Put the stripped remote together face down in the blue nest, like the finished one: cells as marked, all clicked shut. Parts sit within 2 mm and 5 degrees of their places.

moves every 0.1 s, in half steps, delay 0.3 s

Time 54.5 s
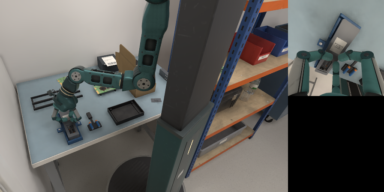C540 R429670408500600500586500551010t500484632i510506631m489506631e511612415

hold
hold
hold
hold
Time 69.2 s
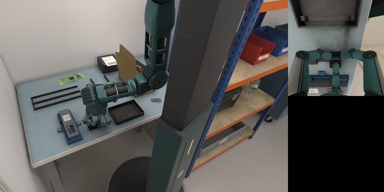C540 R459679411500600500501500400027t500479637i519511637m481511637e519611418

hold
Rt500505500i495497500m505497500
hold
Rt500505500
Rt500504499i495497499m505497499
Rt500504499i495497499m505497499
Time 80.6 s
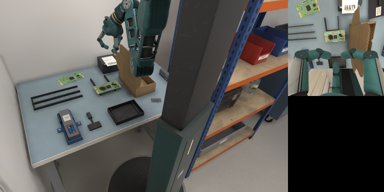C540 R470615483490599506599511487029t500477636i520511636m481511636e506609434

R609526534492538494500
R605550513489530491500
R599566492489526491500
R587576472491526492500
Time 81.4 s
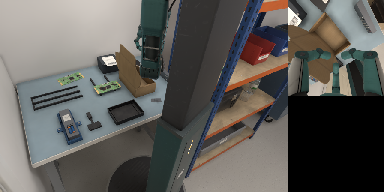C540 R512627492497600501574503433029t500477636i520511636m481511636e516610431

R555590441498538499500
R546592439497542497500
R535594434498548496500
R514588432500552497500
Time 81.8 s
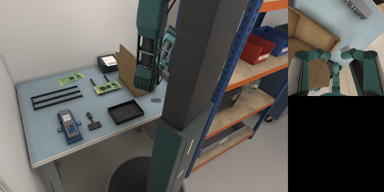C540 R526646480498600500555501417029t500477636i520511636m481511636e511612412

R496578435501550496500
R491562457501534496500
R494546482503516497500
R498528496
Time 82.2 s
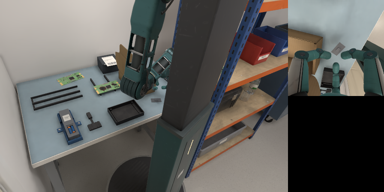C540 R532666466498600499522499402029t500477636i520511636m481511636e500609398

R500512500
hold
hold
hold
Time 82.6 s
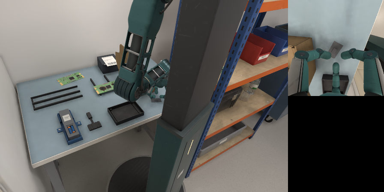C540 R531674461500600500510500401029t500477636i520511636m481511636e495606391

hold
hold
hold
R499512502
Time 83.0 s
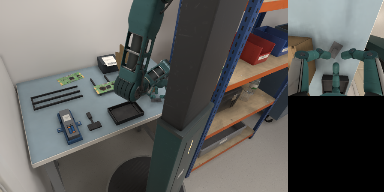C540 R531674461500600500510500401029t500477636i520511636m481511636e495606391

R499522502
R500528500500498500500
R500526500
R500522500500500500500
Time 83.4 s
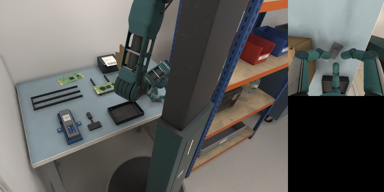C540 R531676462500600500510500401029t500477636i520511636m481511636e495606391

R500516500
R500508500
R500502500
R500502500
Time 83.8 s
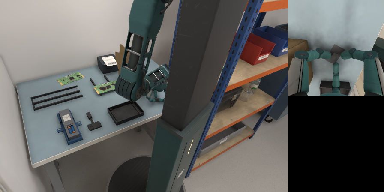C540 R531681462500600500511500401029t500477636i520511636m481511636e496607392

hold
hold
hold
Rt500505500i495497500m504498500
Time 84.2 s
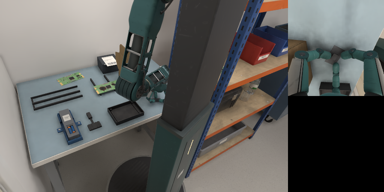C540 R531682462500600500511500401029t500477636i520511636m481511636e496607392

Rt500510500i491495500
Rm504498500
Rt500504500i496498500m504497500
Rm502499500
Rt500500499i497498498m503498498
Rt500500498
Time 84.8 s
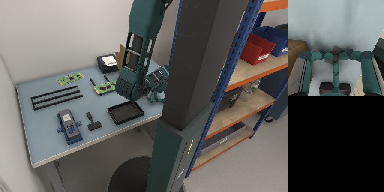C540 R531682462500600500511500401016t500485636i513508637m484509636e496607392

hold
R500500500
hold
Rt500501500
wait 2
R504492501495496506500
R507480503490490512500
R512458507487486520500
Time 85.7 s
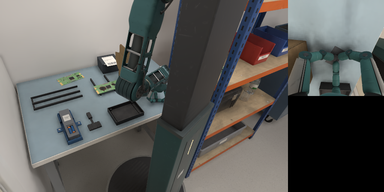C540 R531682462500600500511500401016t500485636i513508637m485509637e496607392

R518438512484482526500
R529420528487482523500
R532406546493484515500t500501499i497498498
R514400560502484504500t500502499
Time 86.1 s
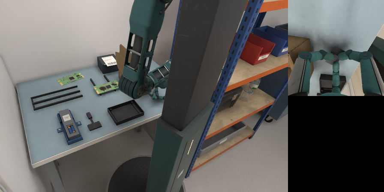C540 R533675462489599492519494402016t500485636i513508637m485509637e498609399

R486402566509484495500
R457406563515482491500
R440408559516480490500m503498498
R432414559514478488500
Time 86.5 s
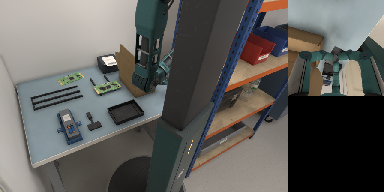C540 R537655473484598488532494406016t500485636i513508637m485509637e510612412

R430418559513478490500
R428418555511478493500
R422418546508476496500
R414422534508474499500
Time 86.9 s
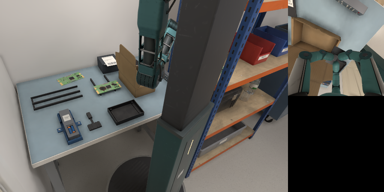C540 R524636486494600497547500412016t500485636i513508637m485509637e514612418

R405426519510470500500
R396442501509466502500
R389458488506462502500
R384480471503460500500
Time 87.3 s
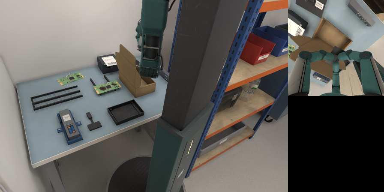C540 R506618495497600503563504422016t500485636i513508637m485509637e515610433

R387500458500458500500
R397522443496460499500
R410542430494464498500
R430560421494474498500
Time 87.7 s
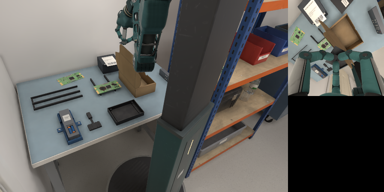C540 R482611491496600506582507443016t500485636i513508637m485509637e508608440

R451574417494482498500
R468580413495486496500
R476580409497486497500
R474574405498478499500
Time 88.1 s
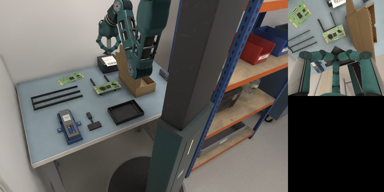C540 R464620476498600502593503464016t500485636i513508637m485509637e504610431

R468564403500468500500
R460548396499458502500
R454534391499452502500
R452526390499448502500
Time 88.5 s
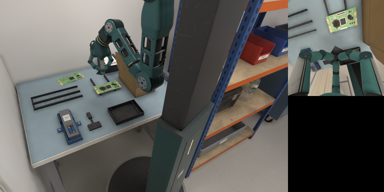C540 R457637455501600500598500478016t500485636i513508637m485509637e514612413

R454524388499448502500
R448530392497452500500
R443542398497456500500
R441556407496462502500
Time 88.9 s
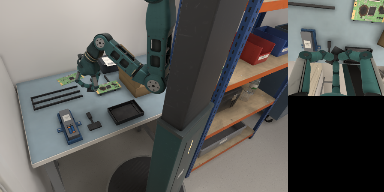C540 R448644432500600501599499514016t500485636i513508637m485509637e522611411

R445564415497470503500t500502498m502498498
R462562423499480502500
R480554433499488502500
R493544451
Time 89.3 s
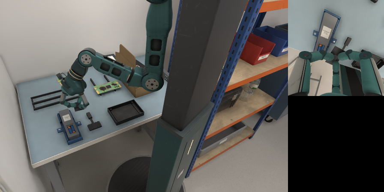C540 R436655410501600500590499544016t500485636i513508637m485509637e517612415

R498534470
R500518487i498498498m502498499
R498506496m501498499
Rm501498499
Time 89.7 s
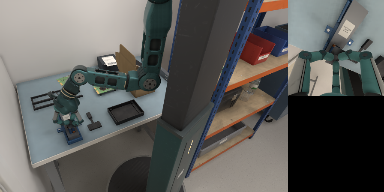C540 R432666397500600501586499551016t500485635i513508637m485509637e513612415

Rm501498499
Ri498498499m501498499
hold
hold
R499514502501498498500
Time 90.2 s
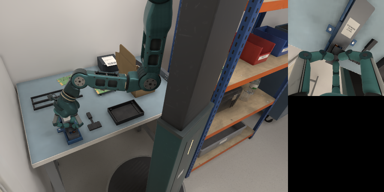C540 R432668396500600500586500551016t500485635i513508637m485509637e513612415

R496524502504498498500
R497524500
R500518500
R502512501
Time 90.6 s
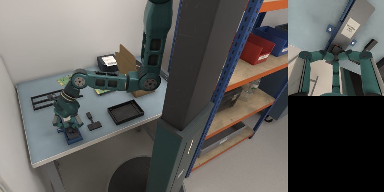C540 R432669396500600500586499551016t500485635i513508637m485509637e512612415

R502508501
R500510500
R500514500
R502516501i498498499m502498499
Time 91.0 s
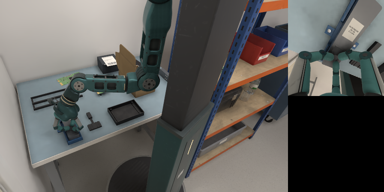C540 R432673397501600502586499552016t500485635i513508637m485509637e512612415

R502520501i497498499m502498499
R503522500m503498499
R503524500t500501501i496498499m504498499
hold
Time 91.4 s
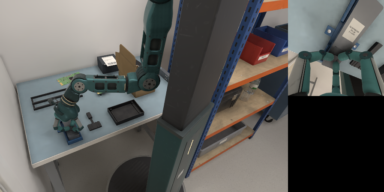C540 R432674397500600502586499551016t500485635i513508635m484509636e512612415

hold
hold
R503510500t500501501i498499500m502499500
R503500500t500499500i499500500m501500500
